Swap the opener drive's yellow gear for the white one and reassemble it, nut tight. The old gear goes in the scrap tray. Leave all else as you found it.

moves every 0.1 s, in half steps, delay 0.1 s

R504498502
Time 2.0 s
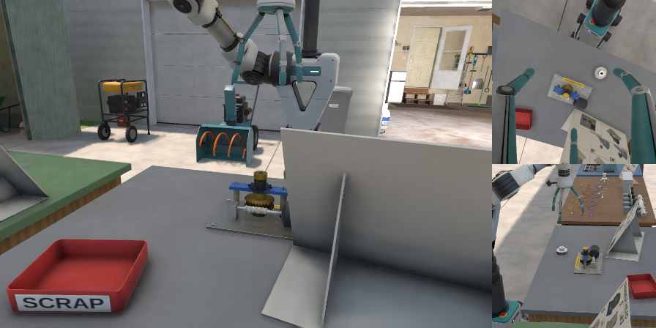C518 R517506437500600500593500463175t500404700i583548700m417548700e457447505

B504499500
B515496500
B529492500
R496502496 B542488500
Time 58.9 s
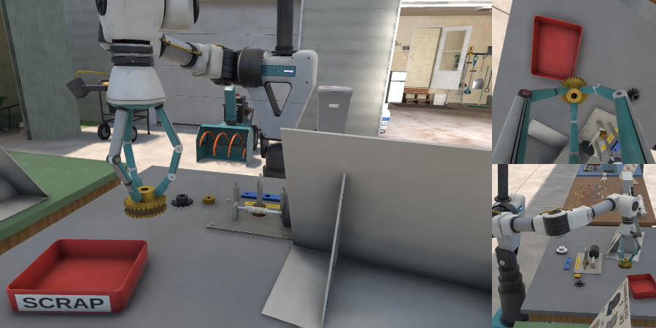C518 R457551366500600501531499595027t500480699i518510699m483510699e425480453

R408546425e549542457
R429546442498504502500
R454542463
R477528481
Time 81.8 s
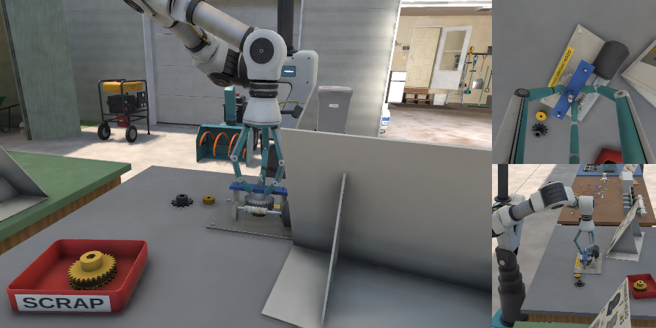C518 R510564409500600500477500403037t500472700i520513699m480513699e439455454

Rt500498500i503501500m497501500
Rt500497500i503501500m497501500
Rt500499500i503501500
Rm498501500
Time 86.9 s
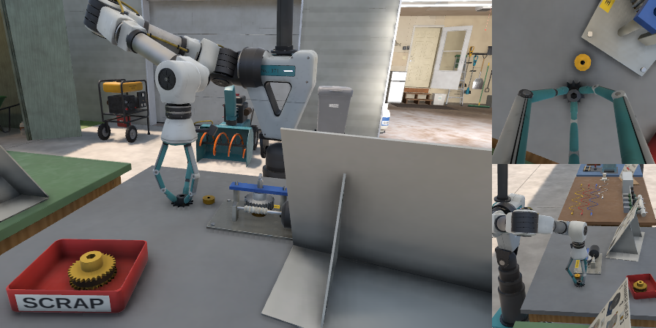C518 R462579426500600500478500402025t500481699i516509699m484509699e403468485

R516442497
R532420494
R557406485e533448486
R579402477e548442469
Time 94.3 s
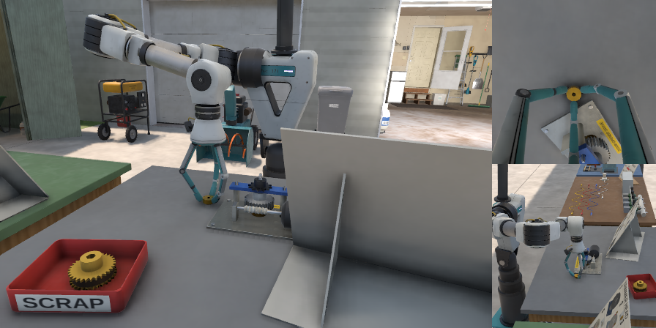C518 R479580427500600500597500525032t500477699i520511699m481511699e405482474

Rm498501500
hold
hold
Rt500505500i496498500m504498500
hold
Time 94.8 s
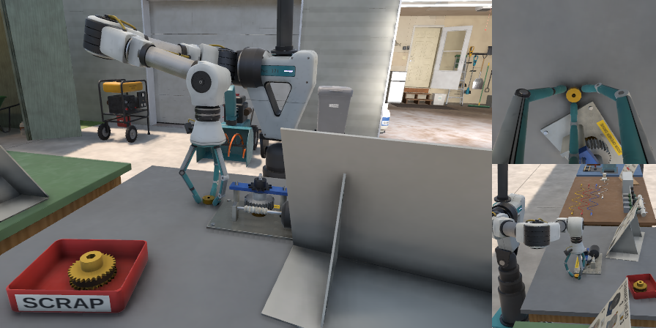C518 R479580427500600500597500525037t500475699i522512699m478513699e405482474

Rt500505500i496498500m504498500
Rt500501500m501499500
Rt500505498i494496498m506496498
Rt500508497i490494496m510494496
R502490500500498500500
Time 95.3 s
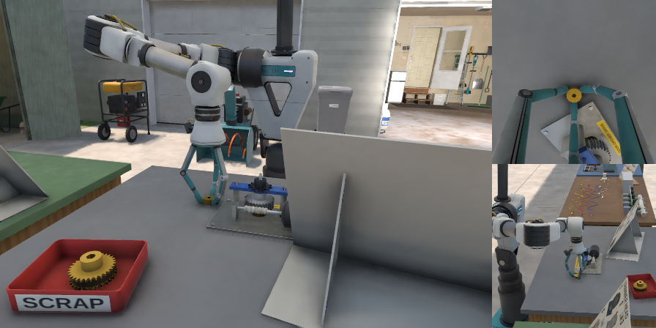C518 R479580427500600500597500525028t500480699i518510699m482510699e405482474

R502476500500494500500t500508498i490494497m510494497
R504456500500478500500e501472510
R506440498500452500500
R512430497500428500500
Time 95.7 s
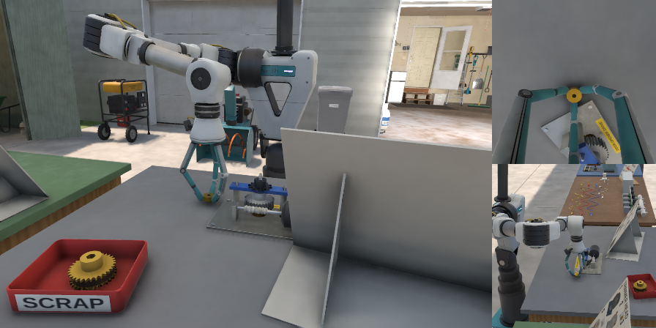C518 R479578427500600500596500529027t500481699i517510699m483510699e405481475

R516424495500414500500
R523426491500408502500
R529426488500406502500
R535430486500406500500e521472483
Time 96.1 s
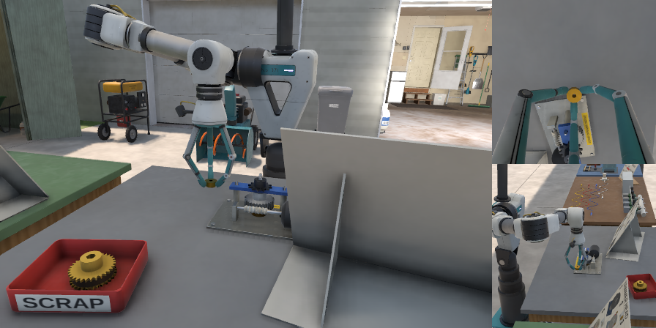C518 R481567426500600500576500565027t500481699i517510699m483510699e406475475

R541432482500406500500e525472479
R545438479500406500500e530476474
R551442477500406500500e534482466
R556448475500406500500e534492462
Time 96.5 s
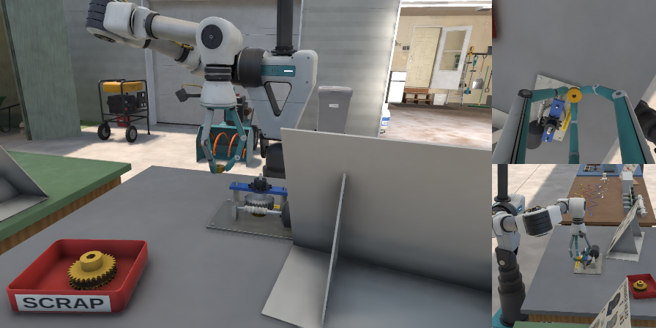C518 R486557423500600500535500594027t500481699i517510699m483510699e410471472

R558452473500406500500e538494458
R562458474500406500500e541500454
R566466472500406500500e545502451
R568472468500406500500e547506451
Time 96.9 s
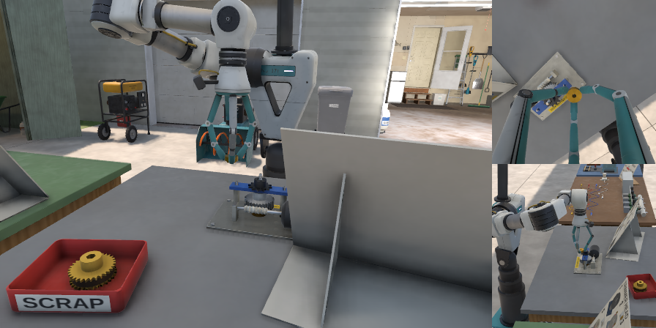C518 R495549419500600500485500599027t500481699i517510699m483510699e417469465

R570480468500406500500e549512449
R566496470500406500500e547520451
R560516471498406500500e539534454
R547530479498422498500e528538464
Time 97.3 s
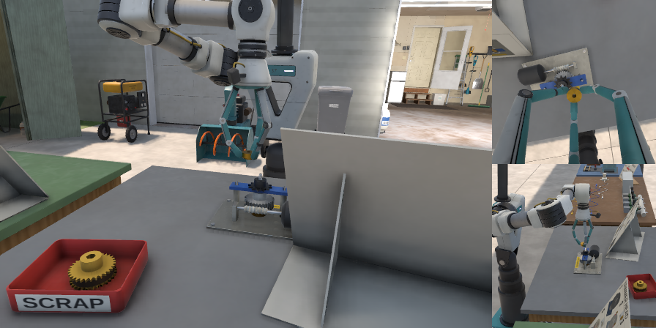C518 R505546414500600500439499579027t500481699i517510699m483510699e425470457

R531536488498448498500
R516530497
R506520500500490500500
hold
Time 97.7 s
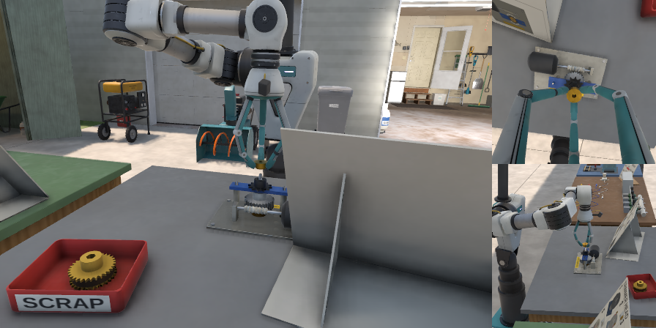C518 R511551411500600500416500554027t500481699i517510699m483510699e429475452

hold
hold
Rt500507499m510495497
hold
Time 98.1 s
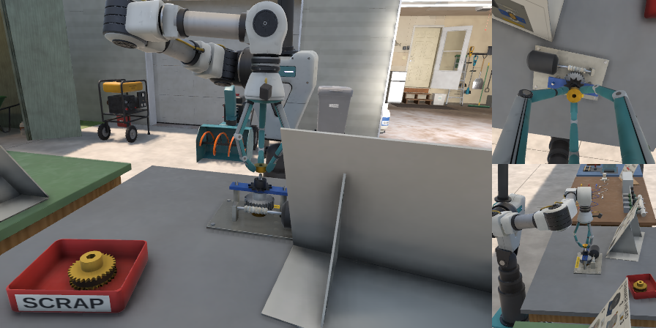C518 R511552411500600500415500553027t500481699i517510699m483510699e429476452

R502500500
R504502498
R504506498
R504506500
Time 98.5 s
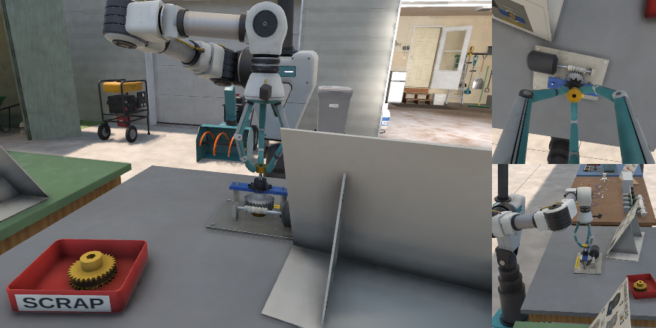C518 R511553411500600500415500553027t500481699i517510699m483510699e429476452

R502508500
R502508502
R502508500
R502508500
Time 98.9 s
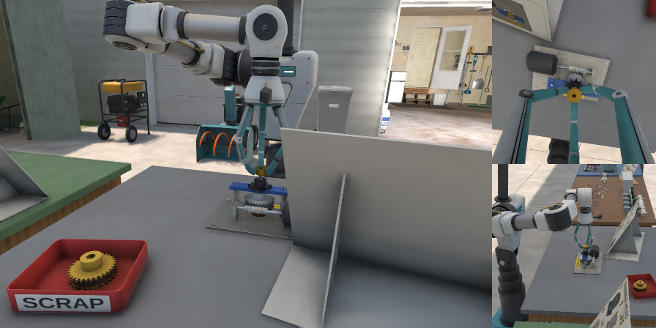C518 R511554411500600500415500553027t500481699i517510699m483510699e429477451

hold
hold
R504500502
hold
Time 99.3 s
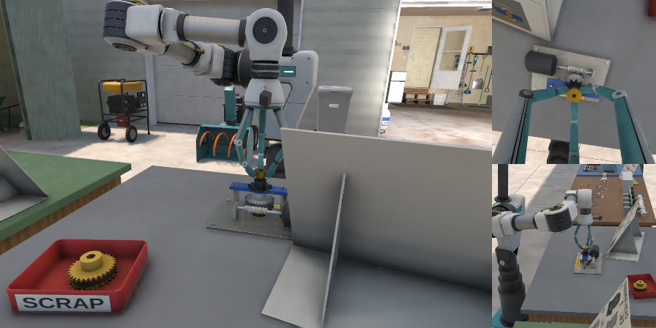C518 R511555411500600500415500553027t500481699i517510699m483510699e429477451

hold
hold
hold
hold
R502498500500548500500
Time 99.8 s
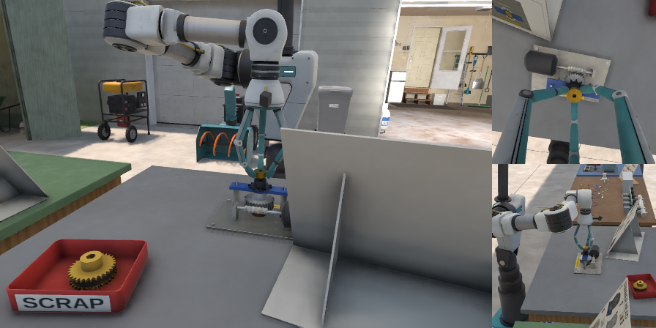C518 R511556411500600500415500553027t500481699i517510699m483511699e429478451

R502498500500596500500e500482506
R502498500500636500500
R502498502500654500500e506466508
R502498502500658500500
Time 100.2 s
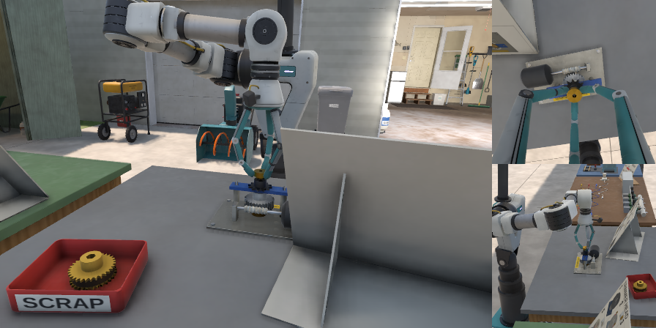C518 R511556411500600500449500586027t500481699i518510699m483511699e429476451

R502498502500662500500e508466508
R502498502500662500500i489495496m508493497e508462506
R504498502500662500500
R504498502500662500500e512462509
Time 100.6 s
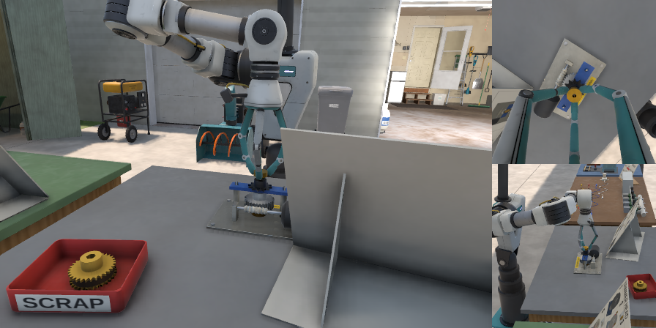C518 R511556411500600500532500595027t500481699i518509699m483511699e430470453

R504498500500662500500
R504498500500662500500e516460509
R502498500500662500500
R502498500500662500500e519456511
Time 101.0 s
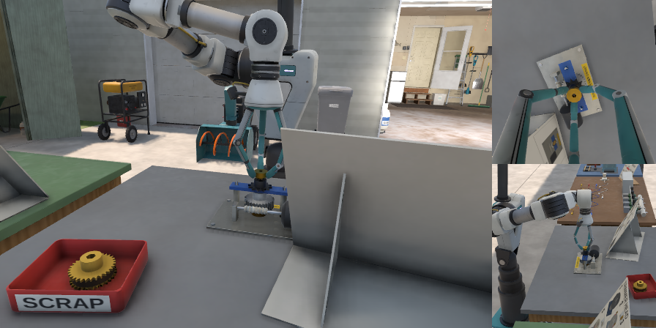C518 R511556411500600500593500536027t500480700i518509699m483510699e432464454

R502498500500662500500
R504498500500662500500e523452513
R504498502500662500500
R502500502500662500500e527450516
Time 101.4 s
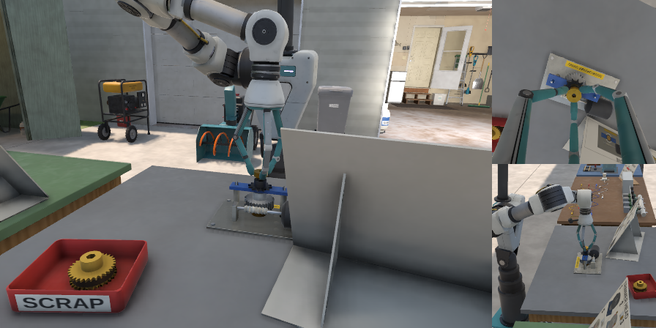C518 R511556411500600500588500452027t500480700i517509699m483510699e436457456

R502500500500662500500
R502498500500660500500e535446518
R502498500498660500500
R502500502498662500500e543444521
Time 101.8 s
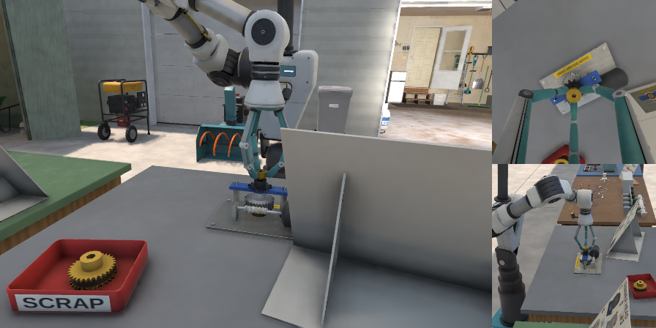C518 R511556411500600500531500405027t500480700i517509699m483510699e441449458

R502500502498662500500
R502500502500662500500e555442523
R502500500500662500500
R502498500500662500500
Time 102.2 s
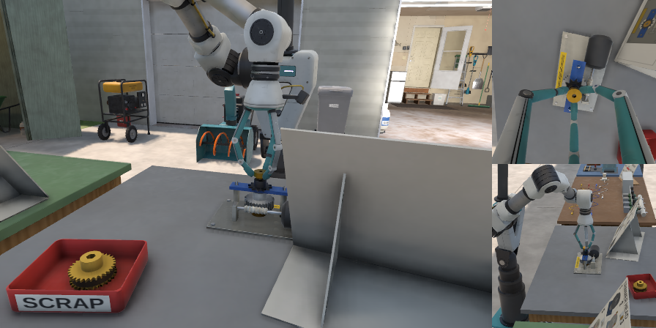C518 R511556411500600500447500415027t500481699i517510699m483510699e448440461

R502498502500654500500e571446524
R502500502500614500500
hold
hold
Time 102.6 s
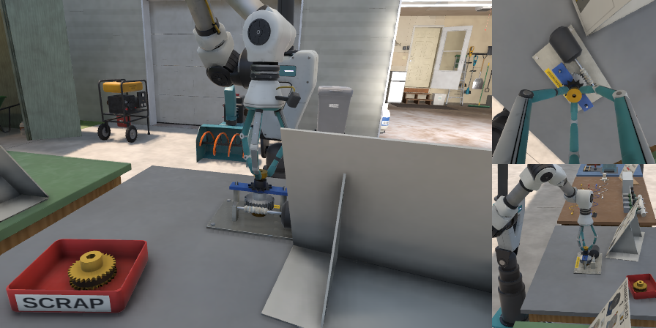C518 R511556411500600500401500485027t500481699i517510699m483510699e458431465

hold
hold
Rt500508497i489496497m508493497
R502500502500496502500t500506498i492497498m506495498
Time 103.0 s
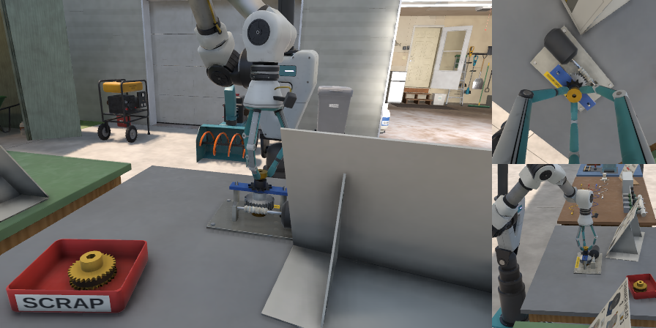C518 R511556411500600500400501492027t500481699i517510699m483510699e460430466

R502500502500478502500t500502499i497499499m502498499
R502498502500452502500t500499500i501500500m500501500
R502498502500414500500t500499500i501500500m499501500
R502498500500382500500t500498500i502500500m498502500e437548478
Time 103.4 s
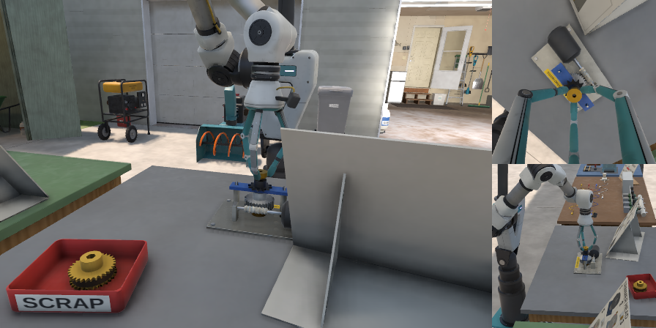C518 R511556411500600500403500478029t500479699i518511699m482510699e459430465

R502498500500360500500t500498500i502500500m498502500
R502498500500350500500t500498500i502500500m498501500e435560476
R502498500500346500500t500497500i501501500
R502498500500346500500e443560479
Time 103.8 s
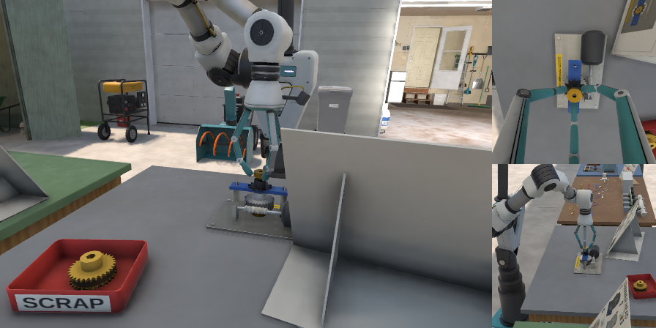C518 R511556411500600500434500425034t500477699i521511699m480512699e449438462

R502498500500344500500e449560479
R504498500500344500500
R504498500500344500500m499500500e461556482
R502500500500346500500
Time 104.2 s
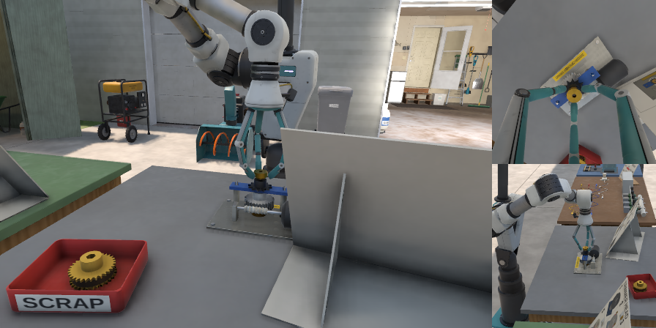C518 R511556411500600500523500403036t500475699i521512699m479512699e441447459

R502498500500346500500e469550486
R502498502500346500500
R502498502500344500500e475550487
R502500502500344500500
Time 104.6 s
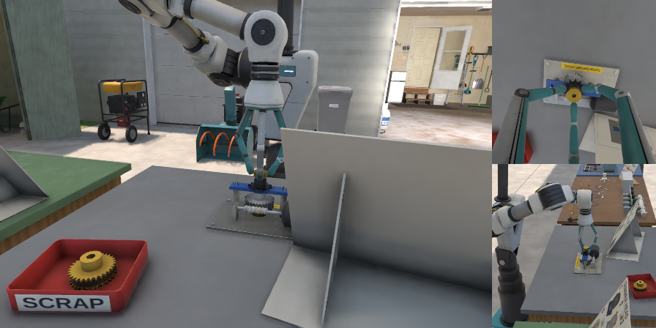C518 R511556411500600500587500451036t500475699i521512699m479512699e436455456

R504498500500344500500e479546489
R504500500500344502500
R502498500500344502500e487540489
R502498502500344500500
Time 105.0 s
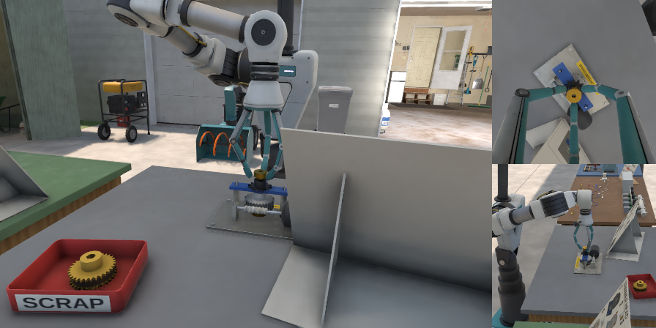C518 R511556411500600500595500532036t500475699i521512699m479512699e433462454

R502498502500346500500e484540493
R502498502500346500500
R504498500498344500500e490534493
R504500500500344500500
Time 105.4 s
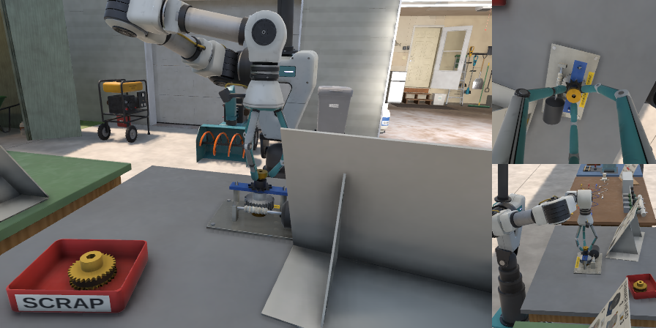C518 R511556411500600500540500592036t500475699i521512699m479512699e431469453

R502498500500344500500
R502498502500344500500t500502500i499499500m501499500e490532495
R502498502500344500500t500504500i497498500m503498500
R504498502498352500500t500504500
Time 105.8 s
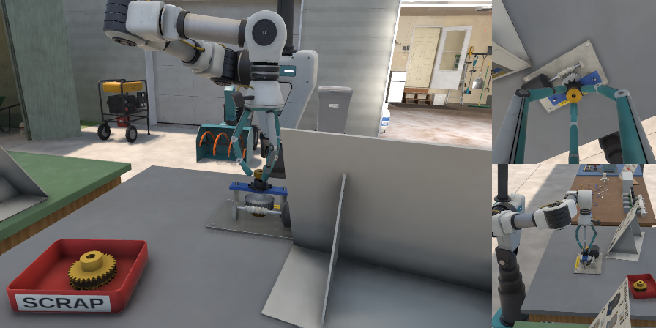C518 R511556411500600500458500591035t500476699i520512699m479512699e429474452

R504500502500392500500t500504500i497498500m503499500
R502498500500436500500t500501500i498499500
Rt500505498i493496498m506497498
hold
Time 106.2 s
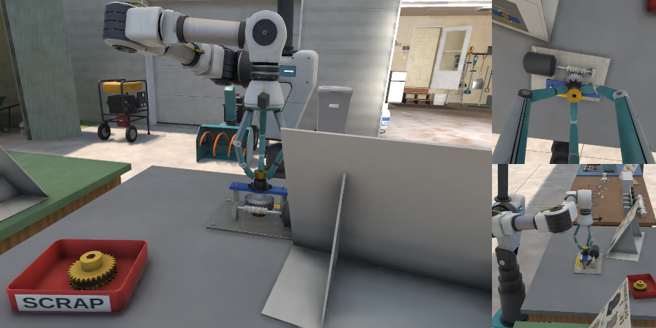C518 R511556411500600500416500554030t500479699i518511699m481510699e429478451

Rt500506499i493495498m507496498
hold
R502498502500508500500
R502498502500548500500m507497499e500488504
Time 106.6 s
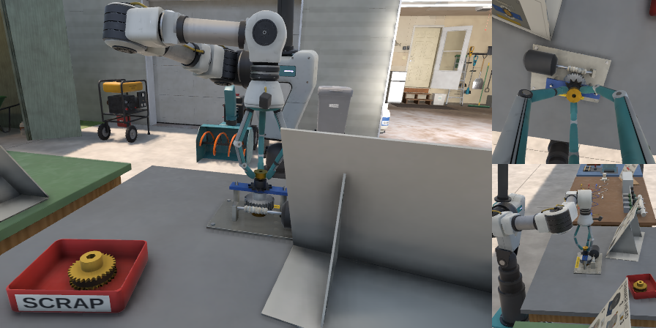C518 R511556411500600500415500552028t500480699i517510699m482510699e429479451

R502498502500596500500
R502498502500634502500e506468506
R504498500500652502500
R502498500500658502500i492498498m504495498e508466506
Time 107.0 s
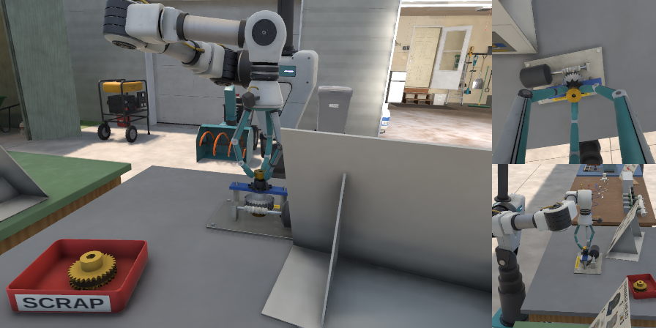C518 R511556411500600500449500586028t500479699i518509699m483511699e429476451

R502500500500660500500
R502498502498662500500m505493498e505464510
R504498502500662500500
R504498502500662500500e514458509
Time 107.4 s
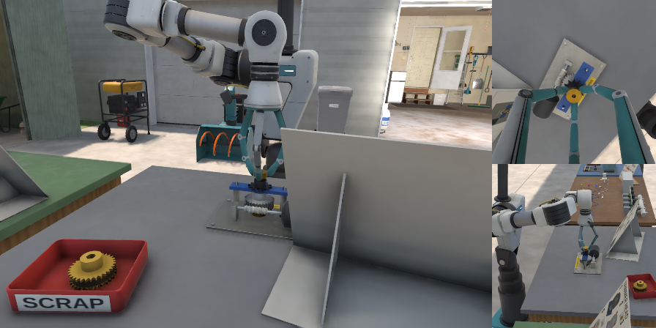C518 R511556411500600500532500595028t500480699i518509699m482511699e430471453

R504498500500662500500
R502498500500662500500
R502498500500662500500i492499498e515458511
R502498502500662500500t500506498i491498497m507494497
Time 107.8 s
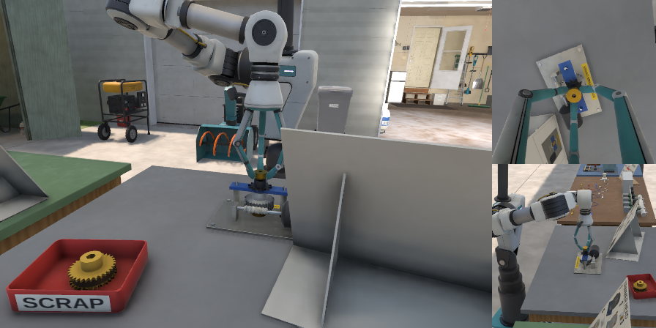C518 R511556411500600500589500546027t500480699i518509699m482510699e432464454

R502498502500662500500t500507498i490497497m508493497
R502498500500662500500t500506498i491497497m507494497e519456513
R502498500500662500500t500505499i493498498m506494498
R502498500500662500500t500506498i492497498m507494497e525450515
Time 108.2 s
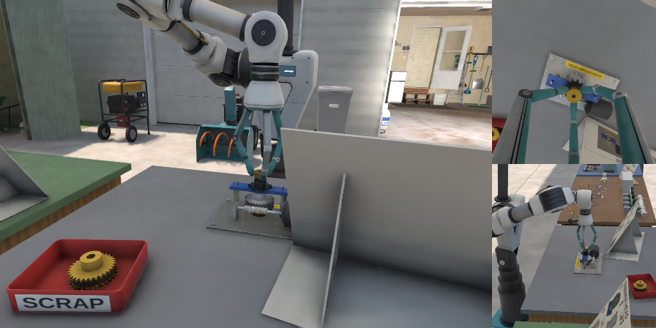C518 R511556411500600500588500453027t500480699i517510699m482510699e435458456

R502498500500662500500i490496497m508493497
R502498500500662500500t500507498m509493497e533448516
R502498502500662500500
R502496502500662500500e543442521
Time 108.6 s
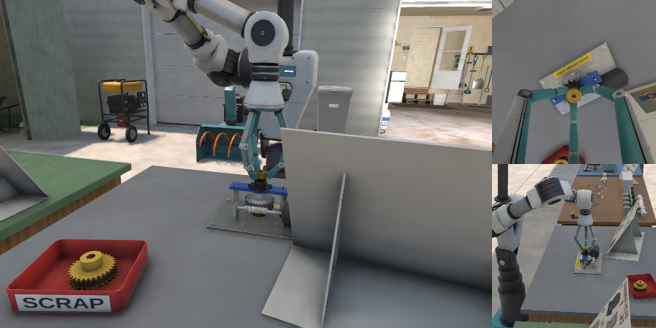C518 R511556411500600500520500402027t500480699i517510699m482510699e440450458

R502496502500662500500
R502496502500662500500e555440523
R502496502500662500500
R502496502500660500500e569440524
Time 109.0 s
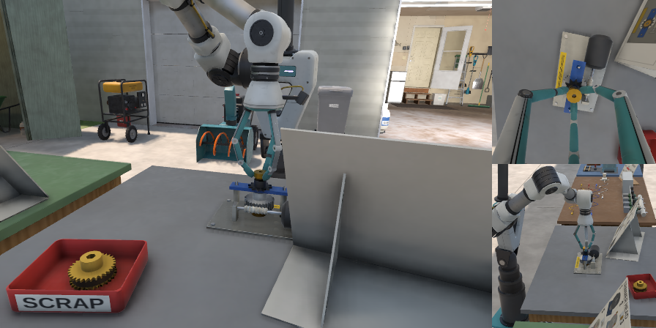C518 R511556411500600500438500421027t500481699i517510699m483510699e447441461

R502496502500652502500
R502496500500614502500
hold
Rt500505498i491497497m507494497
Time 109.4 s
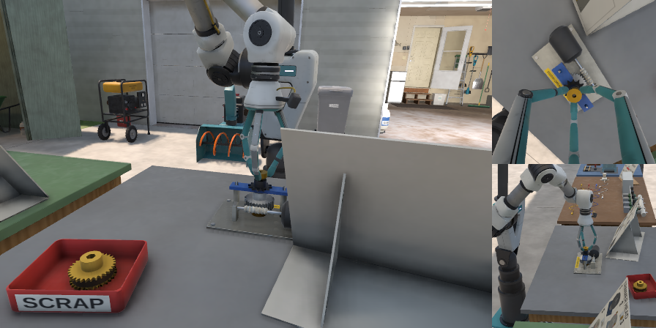C518 R511556411500600500401500484027t500481699i517510699m483510699e457432465

Rt500504499i493498498m505495498
hold
hold
R502498502500478500500t500504499i495498499m504497498
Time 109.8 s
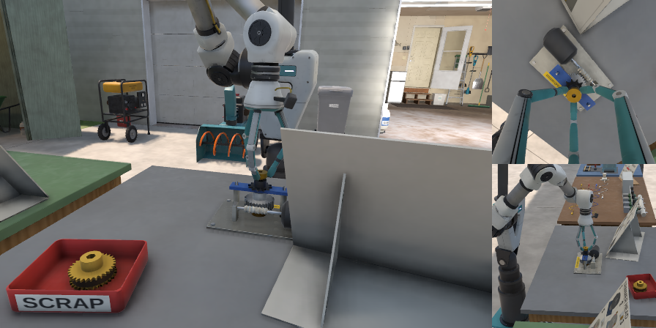C518 R511556411500600500400500492027t500480699i517510699m482510699e459431465

R502498502500450500500t500501500i498499500m501499500
R502498502500412500500t500499500i501500500m500501500e453536483
R502498502500380500500m499501500
R502498502500360500500t500498500i502500500e437554478
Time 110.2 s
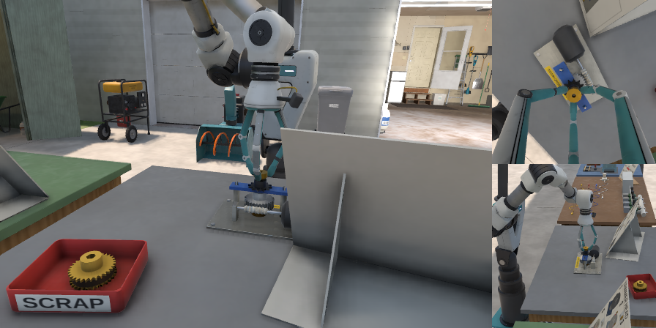C518 R511556411500600500407500464030t500478699i518512699m481510699e456433464

R502498500500350500500t500498500i502501500m498501500
R502498500500346500500e441560479
R502498500500346500500
R502498500500346500500t500499500i501500500m499501500e451558481
